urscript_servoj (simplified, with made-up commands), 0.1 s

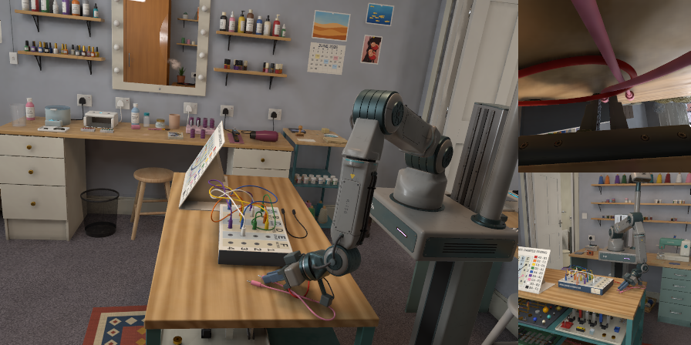R joints -35 64 5 106 -93 59 -12, 537 167 815, 61 -56 -56, 68 73 1, 11. Torso joints 588. Base. Camera 774 1093 1393, -18 -94 -29, -98 16 9
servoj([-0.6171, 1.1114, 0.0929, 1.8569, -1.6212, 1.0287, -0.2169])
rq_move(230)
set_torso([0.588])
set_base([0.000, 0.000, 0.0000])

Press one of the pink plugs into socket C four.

servoj([-0.5996, 1.0707, 0.1040, 1.8716, -1.5974, 1.0113, -0.2405])
rq_move(255)
set_base([0.000, 0.000, 0.0002])
